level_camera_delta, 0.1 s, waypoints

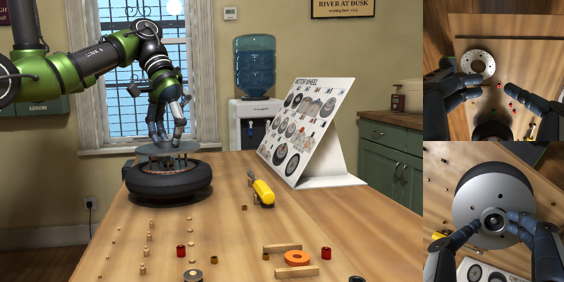R -105 137 784, 0 100 0, -65 0 76, 39, tips 0 -28 145, 12 29 147, -12 28 146. L -140 116 1154, 0 100 0, 100 0 1, 30, tips 0 24 129, 12 -23 131, -12 -23 131. Base. Camera 284, -1 18 98, 100 4 0

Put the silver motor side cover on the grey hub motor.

R499509499500500500486t500515496i500486497m500487497 L500500500500500501501t500500500i500500500m500500500 B500500500
